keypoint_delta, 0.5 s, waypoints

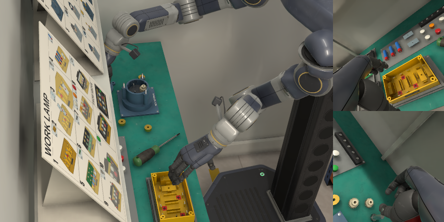R -184 1254 1367, 0 100 0, -83 0 -56, 10, tips 15 29 124, 15 65 125, 6 44 74, -10 40 66, -21 39 60. L 108 1207 986, 0 100 0, 96 0 27, 96, tips 15 12 123, 21 -106 124, 4 -106 125, -13 -107 122, -28 -104 102. Base. Camera 2146, 2 70 71, 100 -3 0

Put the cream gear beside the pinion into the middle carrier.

R492575496497500492500500506t500498500i500501500m500500501r500499499l500500500 B500500500
